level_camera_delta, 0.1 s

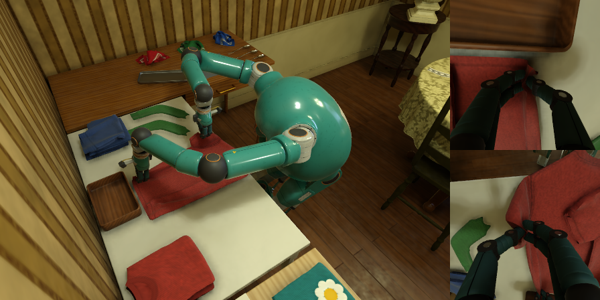R -101 866 970, -7 99 12, 52 14 -84, 0, tips 0 -9 145, 12 3 147, -12 4 146. L -352 920 769, -24 97 4, -50 -16 85, 0, tips 0 9 146, 12 -7 148, -12 -7 146. Base. Camera 958, 0 71 71, 100 1 0

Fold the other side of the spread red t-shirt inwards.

R512494480503500501501t500531481i500477486m500478487 L502498497504500502500t500469480i500527485m500522488 B500500500
